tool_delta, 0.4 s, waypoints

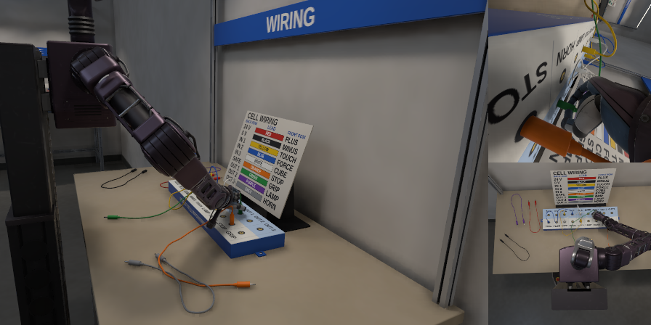R 9 417 1054, 78 47 40, -46 0 89, 1, tips 14 29 89, 15 48 91, 6 38 53, -8 35 47, -18 35 43. Base. Camera 481, 1 25 97, 100 -3 0

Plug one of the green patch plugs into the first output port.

R498500494500499500499t501497501i500504499m500499506r500499505l501498505 B500500500
